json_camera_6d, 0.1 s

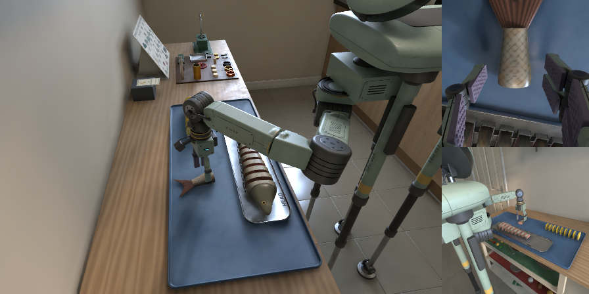R -57 77 928, 2 78 63, -37 -58 73, 68. Base. Camera 700, -2 -78 -63
{"arm": {"position": [-0.057, 0.077, 0.928], "rotation": [-0.928, 0.247, -0.278, -0.372, -0.579, 0.726], "gripper": 0.068}, "base": [0.000, 0.000, 0.000]}

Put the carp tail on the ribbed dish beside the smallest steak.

{"arm": {"position": [-0.053, 0.094, 0.943], "rotation": [-0.928, 0.249, -0.277, -0.372, -0.580, 0.725], "gripper": 0.068}, "base": [0.000, 0.000, 0.000]}
